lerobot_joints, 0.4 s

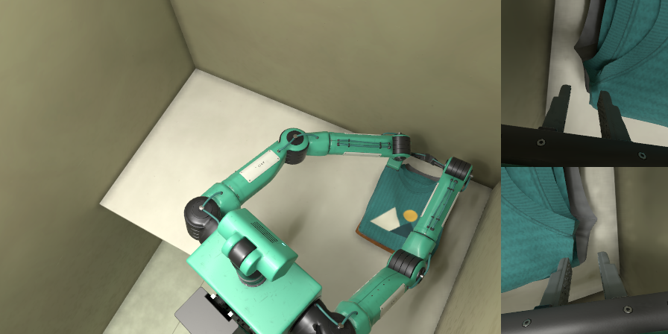R joints 57 4 -21 48 17 -86 -93, 835 -199 106, 27 1 -96, 93 26 26, 32. L joints 78 2 -94 48 70 -72 -25, 782 3 101, 25 6 -97, -93 -25 -26, 32. Torso joints 681. Base. Camera -40 -313 1792, 23 39 -89, 69 -71 -13
{"right_j1.pos": 56.5, "right_j2.pos": 4.4, "right_j3.pos": -21.0, "right_j4.pos": 47.8, "right_j5.pos": 17.4, "right_j6.pos": -85.6, "right_j7.pos": -92.6, "right_grip.pos": 29, "left_j1.pos": 78.3, "left_j2.pos": 1.9, "left_j3.pos": -93.6, "left_j4.pos": 47.9, "left_j5.pos": 69.9, "left_j6.pos": -71.9, "left_j7.pos": -24.7, "left_grip.pos": 29, "t1.pos": 680.5, "forward.pos": 0.0, "left.pos": 0.0, "turn_left.pos": 0.0}

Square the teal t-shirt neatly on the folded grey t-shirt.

{"right_j1.pos": 56.2, "right_j2.pos": 4.7, "right_j3.pos": -20.7, "right_j4.pos": 49.7, "right_j5.pos": 17.8, "right_j6.pos": -87.1, "right_j7.pos": -92.3, "right_grip.pos": 29, "left_j1.pos": 78.7, "left_j2.pos": 2.1, "left_j3.pos": -93.4, "left_j4.pos": 49.1, "left_j5.pos": 70.0, "left_j6.pos": -72.7, "left_j7.pos": -24.0, "left_grip.pos": 29, "t1.pos": 680.5, "forward.pos": 0.0, "left.pos": 0.1, "turn_left.pos": 0.0}
